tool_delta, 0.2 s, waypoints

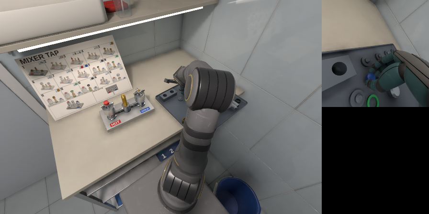R 129 566 590, 0 100 0, 47 0 88, 15, tips 12 25 104, 20 51 106, 5 53 105. Base. Head -34 50. Camera 592, 0 76 64, 100 0 0

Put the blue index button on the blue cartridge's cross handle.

R512487465501500497485t501506499i499495499m500497499 B500500500 E499500
